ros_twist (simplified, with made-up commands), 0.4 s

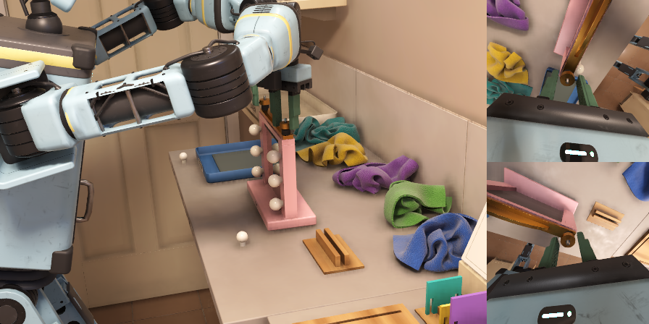R 511 -123 239, 0 0 -100, 55 -84 0, 35. L 521 92 238, 1 0 -100, -99 -13 0, 36. Base. Camera 186 -1296 586, 18 92 -33, 97 -21 -6

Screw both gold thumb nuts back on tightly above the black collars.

right_twist: {linear: {x: 0.000, y: 0.002, z: -0.001}, angular: {x: 0.00, y: 0.00, z: 0.04}}
right_gripper: {position: 0.000}
left_twist: {linear: {x: -0.002, y: 0.001, z: 0.000}, angular: {x: 0.00, y: -0.01, z: 0.04}}
left_gripper: {position: 0.000}
cmd_vel: {linear: {x: 0.000, y: 0.000}, angular: {z: 0.000}}
